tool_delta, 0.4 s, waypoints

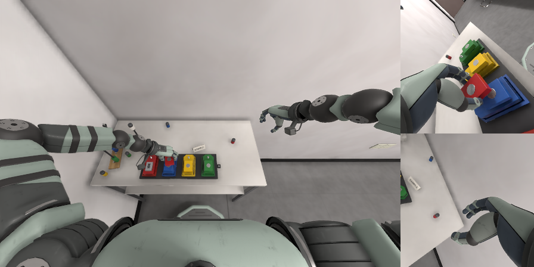R 270 423 325, -1 100 0, -42 0 91, 43, tips 13 11 104, 20 67 106, 6 67 105, -8 34 55. L -160 649 276, 0 100 1, -98 0 -18, 38, tips 13 -13 104, 20 -64 105, 5 -64 105, -8 -36 47. Base. Head 0 56. Camera 1554, 0 83 56, 100 0 0

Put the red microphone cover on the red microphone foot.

R501500500500500500501t500500500i500500500m500500500r500500500 L497607515500500518486t502473493i499514497m500514496r500500500 B500500500
